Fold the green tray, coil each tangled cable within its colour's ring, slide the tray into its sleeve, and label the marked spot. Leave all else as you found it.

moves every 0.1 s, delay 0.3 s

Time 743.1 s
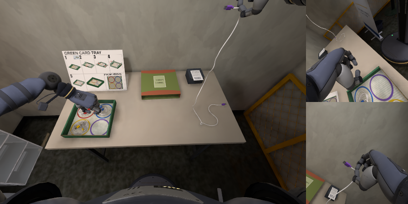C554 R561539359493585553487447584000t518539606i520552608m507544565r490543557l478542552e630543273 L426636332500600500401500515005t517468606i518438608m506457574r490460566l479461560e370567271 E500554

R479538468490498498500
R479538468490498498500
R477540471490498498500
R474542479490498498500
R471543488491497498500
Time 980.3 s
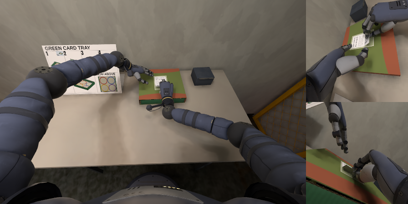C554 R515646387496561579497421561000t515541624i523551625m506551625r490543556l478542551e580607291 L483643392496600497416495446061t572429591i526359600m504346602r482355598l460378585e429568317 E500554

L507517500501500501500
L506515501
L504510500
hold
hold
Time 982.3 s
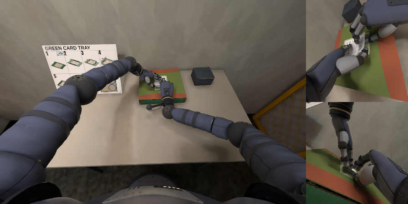C554 R515646388496561579497421561012t515533623i523560625m507560625r490539564l478539557e580607291 L493652393494600497415493448062t572429591i526359600m504346601r482355598l460378585e444575317 E500554

Rr500501501l501500502
R500502497t500492502l500500502
R501502492t500491502
R501502487 Lt500500499
R501501485
R501501486
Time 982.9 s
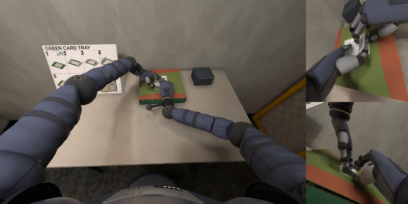C554 R515645386496561579497421561012t515533624i523560625m507560625r490540566l479539559e581608291 L493652393494600497415493448062t572429591i526359600m504346601r482355598l460378585e444575316 E500554

R501501486
R501501489t499492501 Lt500500501
hold
Re502498502
R500502498
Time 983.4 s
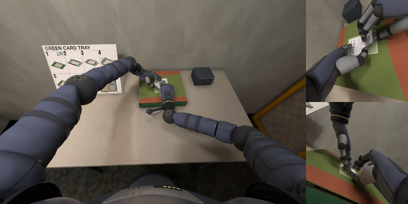C554 R515645380496561579498421561014t515531625i523560625m507560625r490541566l478539560e584609288 L493652393494600497415493448062t572429590i526359600m504346602r482355598l460378585e444575316 E500554

Rt499493501
hold
Rt499494501 L500499500
L499497500e499494502
L497496498500501500500
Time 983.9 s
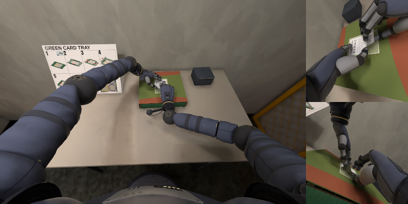C554 R515645380496561579497421561015t515530625i523560625m507560625r490541566l478539560e584608288 L493652393494600497415493448062t572429591i526359600m504346602r482355598l460378585e444575317 E500554

L494497495500503500500
Rt499495501 L491499492499504500500
L490499492499504501500
Rt499495501 L490498493499505501500
L490498492500505501500
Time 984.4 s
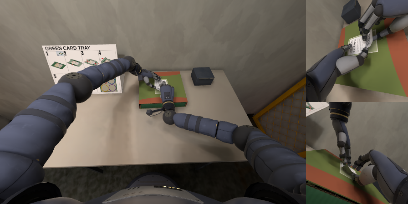C554 R515645380496561579497421561015t515531625i523560625m507560625r490541566l478539560e584608288 L490651391494600496413493452062t572429591i526359600m504346602r482355598l460378585e439573317 E500554

L492500494500504500500
L495504497
L500506499
L501506500
Rt499495501 L501505500
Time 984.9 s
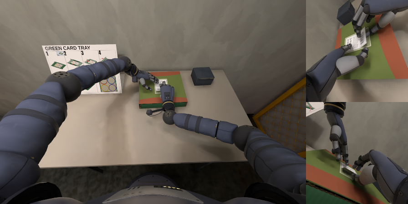C554 R515645380496561579497421561014t515531625i523560625m507560625r490541566l478539560e584608288 L486651388492600497410492458062t572429591i526359600m504346602r482355598l460378585e433572317 E500554

hold
hold
L500502500
Rt500496500
R501501500
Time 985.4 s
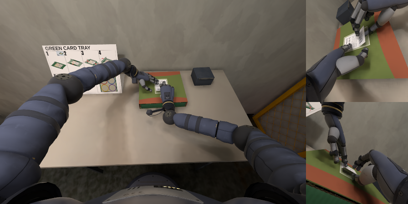C554 R515645380496561579497421561014t514531625i523560625m507560625r490541566l478539560e584608289 L486652388493600497410492458062t572429591i526358600m504345601r482355598l460378585e433573317 E500554

R501498500 L500503500
R501497498t500496501
R501498493
R501499489t500502500
R501500488t500503500
R501500488t501505500
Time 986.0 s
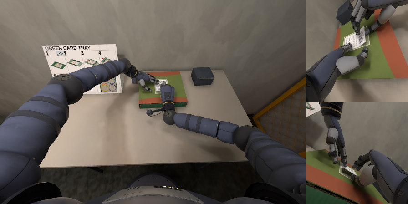C554 R516644379496562579497421561017t514528625i523560625m507560625r490541566l478539560e585608288 L486652388493600497410493458063t572429591i526358599m505345600r482355598l460378585e433574316 E500554

R501500488
R500500491
R500500496
hold
hold
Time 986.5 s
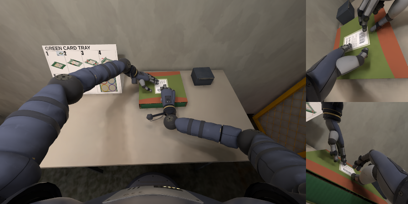C554 R516644372496561579497421561013t515532625i523560625m507560625r490541566l478539560e588609285 L486652388494600497410493458063t572429591i526358599m504345600r482355598l460378585e433574316 E500554

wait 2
R506489490499500500500
R512478479497500500500e525491494
R519475475496500500500 L501502499
R523476476495500500500
R529478478494499499500
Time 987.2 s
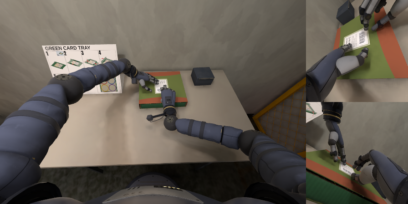C554 R518641368496562578497422562012t515533625i523560625m507560625r490541566l478539560e593608283 L486653388494600497410493458063t572429591i526358599m505345600r482355598l460378585e433574316 E500554

R534479480493498499500e540474486 L500501500
R538481482492498499500e541469484 L500495500502500503500
R540482483491498500500e540466481 L502490500505500505500
R540483483490498499500e539463478 L512491500505500504500
R539483482490497499500e536460476 L520496499
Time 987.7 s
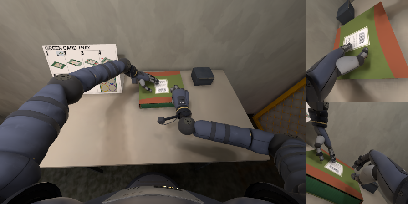C554 R532629356496571571495429570012t515533625i523560625m507560625r490541566l478539560e613596276 L486652388493600497410493458063t572429591i526358599m504345600r482355598l460378585e432573316 E500554

R539484480490497499500e534457472 L516506499500500500500
R540484478489497499500e531453468 L505512501
R539483477487496498500 L500510500
R538484476486495498500 L499503499
R537486476486495498500 L499496499
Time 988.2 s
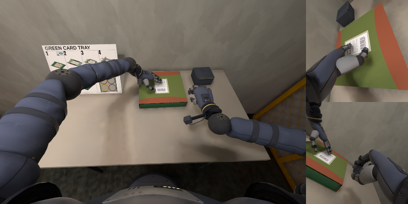C554 R553620345494582556491443582012t515533625i523560625m507560625r490541566l478539560e631574261 L492651388489599503410491457062t572429591i526358599m504346602r482355598l460378585e435571317 E500554

R534488478486496498500 L502490500
R521492487491497499500 L512491501
R507496495 L521497501
L517506501
R500501501 L506512501
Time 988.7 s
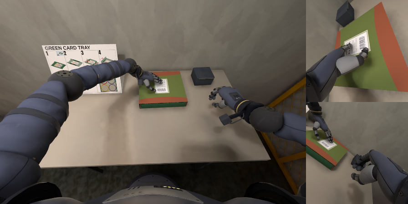C554 R571614333493593536483463591012t515533625i523560625m507560625r490541566l478539560e638554244 L492650388490599503410492457062t572429591i526357598m504346602r482355598l460378585e434570317 E500554

L500510500
L499503499
L499496499
L500490498e494487503
L501491488
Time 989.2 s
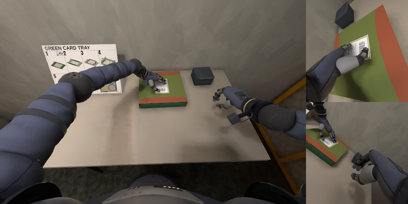C554 R573613332493594534482466592012t515533625i523560625m507560625r490541566l478539560e639552242 L498652388490599503410492457063t572429591i526357598m504345600r482355598l460378585e441573317 E500554

L501495476
L501499469
L501500471
L501507482
L501512494
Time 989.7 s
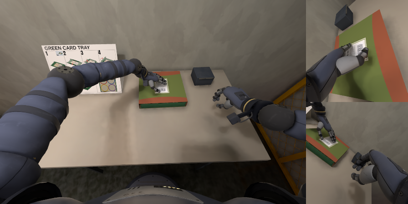C554 R573613331493594533482466592012t515533625i523560625m507560625r490541566l478539560e639552241 L498649381489599503410491457062t572429591i526357598m504346602r482355598l460378585e432565318 E500554

L500510499
L500503500
L499496500e501494501
L498490500e500487502
L489491500e490490499
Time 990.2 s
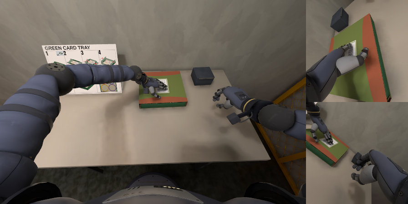C554 R573613332493594534482466592012t515533625i523560625m507560625r490541566l478539560e639552242 L499652375490599503410492457063t572429591i526357598m504345600r482355598l460378585e429565318 E500554

L479497499
L482506499
L492511500
L500509500
hold
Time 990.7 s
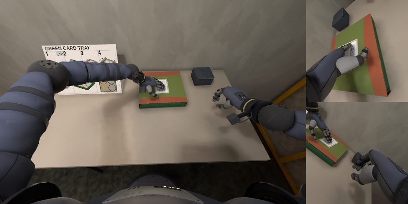C554 R572613332493594533482466592012t515533625i523560625m507560625r490541566l478539560e638552242 L493650375489599503410491457062t572429591i526357598m504346602r482355598l460378585e424563317 E500554

L501496500
L498490500
L488491500
L479497499
L483506499
